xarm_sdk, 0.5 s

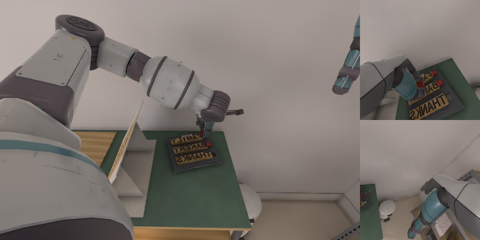R 597 76 1375, 0 0 -100, 100 0 0, 119, tips 21 -14 152, 30 130 154, 6 130 155. L 627 432 978, 0 3 -100, -48 -88 -3, 7, tips 22 -40 153, 23 -79 155, 9 -56 78. Base. Camera 154 65 1493, 53 60 -60, 75 -66 0
right.set_servo_cartesian([597.0, 75.9, 1374.5, 179.8, 0.2, 90.0])
right.set_gripper_position(850)
right.move_thumb(21.3, -13.6, 151.9)
right.move_index(29.9, 129.6, 153.6)
right.move_middle(5.7, 130.3, 154.5)
left.set_servo_cartesian([626.7, 432.3, 978.2, -178.5, 0.7, -28.7])
left.set_gripper_position(53)
left.move_thumb(21.7, -39.6, 152.7)
left.move_index(23.2, -78.9, 154.7)
left.move_middle(9.1, -55.9, 78.2)
base.move(0.0, 0.0, 0.0)

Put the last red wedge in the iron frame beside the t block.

right.set_servo_cartesian([596.9, 75.9, 1373.6, 179.9, 0.2, 90.0])
right.move_thumb(21.2, -13.5, 151.9)
right.move_middle(5.7, 130.2, 154.5)
left.set_servo_cartesian([658.0, 379.7, 886.2, -178.6, 0.0, -27.9])
left.set_gripper_position(0)
left.move_thumb(23.2, -49.3, 150.0)
left.move_index(24.3, -70.0, 152.5)
left.move_middle(9.0, -55.9, 78.1)
base.move(0.1, 0.0, 0.0)
